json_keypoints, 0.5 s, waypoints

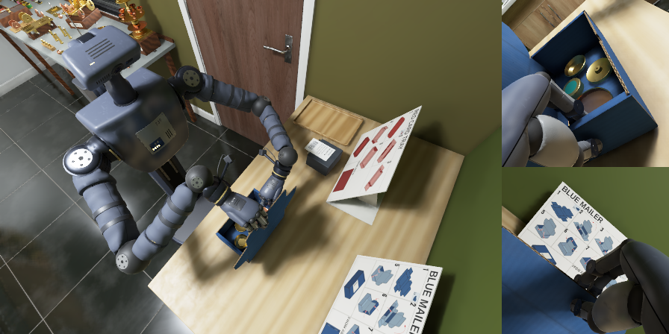R 604 -36 284, 36 4 -93, 92 11 37, 0, tips 17 39 124, 26 52 125, 6 51 123, -10 40 58, -21 40 53. L 510 106 49, 0 -16 -99, -2 99 -16, 4, tips 15 -31 125, 26 -50 125, 7 -51 123, -10 -42 57, -22 -42 51. Base. Camera 778 -205 969, -39 37 -84, 79 60 -9
{"right": {"points": [560.0, -41.3, 395.2, 594.5, -37.4, 279.9, 613.0, -35.3, 287.2], "thumb": [16.5, 38.7, 124.0], "index": [26.2, 52.5, 125.3], "middle": [5.6, 51.0, 123.4], "ring": [-9.6, 40.0, 58.5], "little": [-21.2, 39.9, 53.4]}, "left": {"points": [509.8, 125.3, 167.3, 509.6, 117.4, 47.0, 510.0, 93.7, 51.0], "thumb": [15.2, -31.2, 124.5], "index": [25.7, -49.6, 125.4], "middle": [6.5, -50.9, 123.3], "ring": [-9.7, -41.9, 56.6], "little": [-21.9, -41.6, 50.8]}, "base": [0.0, 0.0, 0.000]}

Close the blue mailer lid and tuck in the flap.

{"right": {"points": [535.0, -43.5, 384.4, 589.7, -37.6, 277.2, 606.6, -35.6, 287.8], "thumb": [17.5, 64.8, 112.8], "index": [19.9, 38.5, 119.3], "middle": [5.1, 42.2, 118.0], "ring": [-10.5, 41.7, 56.7], "little": [-21.2, 41.1, 51.8]}, "left": {"points": [509.9, 126.0, 166.1, 509.5, 115.0, 46.2, 509.7, 95.3, 49.7], "thumb": [18.2, -61.9, 112.5], "index": [19.8, -35.6, 119.1], "middle": [5.6, -43.8, 119.2], "ring": [-10.7, -42.8, 55.7], "little": [-21.4, -41.3, 51.4]}}
